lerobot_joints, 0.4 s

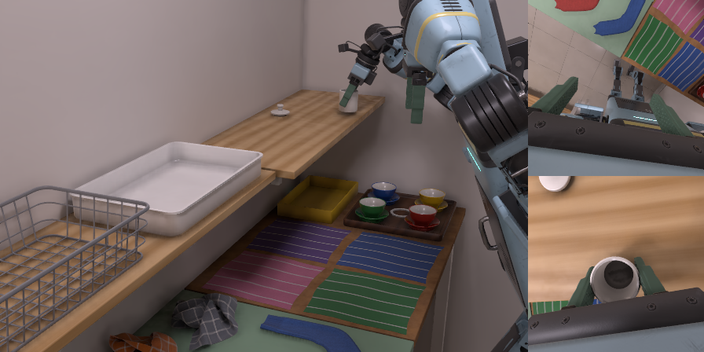R joints 132 83 -75 104 -91 102 30, 442 -509 402, 42 -6 -91, -17 -99 -1, 55. L joints 162 40 -85 101 -41 115 -106, 314 188 542, 0 0 -100, 0 -100 0, 110. Torso joints 448. Base. Camera 451 1475 842, 11 -94 -33, -99 -12 0
{"right_j1.pos": 132.2, "right_j2.pos": 82.8, "right_j3.pos": -75.2, "right_j4.pos": 104.1, "right_j5.pos": -91.3, "right_j6.pos": 101.7, "right_j7.pos": 30.0, "right_grip.pos": 50, "left_j1.pos": 162.2, "left_j2.pos": 39.8, "left_j3.pos": -85.2, "left_j4.pos": 100.8, "left_j5.pos": -40.7, "left_j6.pos": 115.1, "left_j7.pos": -105.5, "left_grip.pos": 100, "t1.pos": 448.4, "forward.pos": 0.0, "left.pos": 0.0, "turn_left.pos": 0.0}

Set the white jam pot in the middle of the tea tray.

{"right_j1.pos": 132.8, "right_j2.pos": 88.0, "right_j3.pos": -73.0, "right_j4.pos": 108.8, "right_j5.pos": -89.7, "right_j6.pos": 104.1, "right_j7.pos": 30.6, "right_grip.pos": 44, "left_j1.pos": 162.3, "left_j2.pos": 39.8, "left_j3.pos": -85.2, "left_j4.pos": 100.8, "left_j5.pos": -40.7, "left_j6.pos": 115.1, "left_j7.pos": -105.5, "left_grip.pos": 100, "t1.pos": 448.4, "forward.pos": 0.0, "left.pos": 0.0, "turn_left.pos": 0.0}
